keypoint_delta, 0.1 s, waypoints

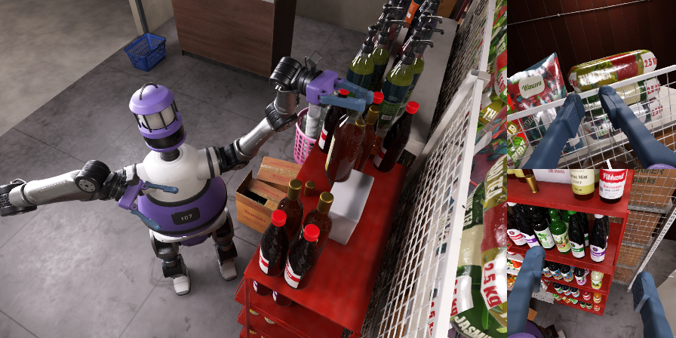R -243 815 490, 86 48 -18, -33 25 -91, 100. L 243 474 561, 74 -18 -65, -67 -1 -75, 19. Camera 2326, 1 79 61, 100 -1 0

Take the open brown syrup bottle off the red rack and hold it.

R506498504500490506511488502 L477503498520496522494496495
